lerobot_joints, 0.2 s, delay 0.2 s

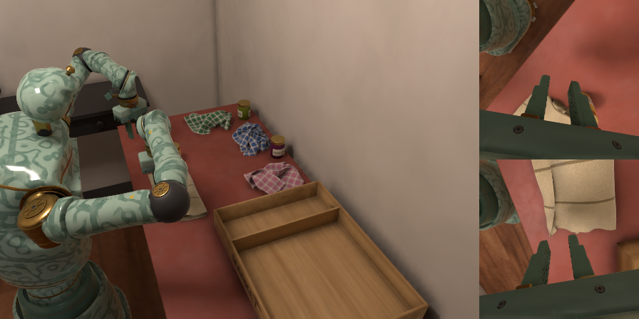R joints 122 30 -87 120 -109 114 -37, 411 -87 131, 0 -1 -100, 100 0 0, 26. L joints 138 61 -102 136 149 -110 48, 375 234 132, 0 -1 -100, 87 49 0, 26. Torso joints 197. Base. Camera 308 -1020 906, 28 75 -60, 93 -36 -1
{"right_j1.pos": 122.1, "right_j2.pos": 30.1, "right_j3.pos": -87.2, "right_j4.pos": 119.8, "right_j5.pos": -109.2, "right_j6.pos": 113.6, "right_j7.pos": -37.0, "right_grip.pos": 23, "left_j1.pos": 138.0, "left_j2.pos": 61.5, "left_j3.pos": -101.9, "left_j4.pos": 135.6, "left_j5.pos": 148.8, "left_j6.pos": -110.5, "left_j7.pos": 48.1, "left_grip.pos": 24, "t1.pos": 197.1, "forward.pos": 0.0, "left.pos": 0.0, "turn_left.pos": 0.0}

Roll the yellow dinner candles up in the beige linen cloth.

{"right_j1.pos": 119.5, "right_j2.pos": 21.2, "right_j3.pos": -89.9, "right_j4.pos": 108.9, "right_j5.pos": -111.9, "right_j6.pos": 110.6, "right_j7.pos": -38.1, "right_grip.pos": 92, "left_j1.pos": 138.0, "left_j2.pos": 61.4, "left_j3.pos": -101.9, "left_j4.pos": 135.6, "left_j5.pos": 148.8, "left_j6.pos": -110.5, "left_j7.pos": 48.2, "left_grip.pos": 24, "t1.pos": 197.1, "forward.pos": 0.2, "left.pos": 0.0, "turn_left.pos": 0.0}
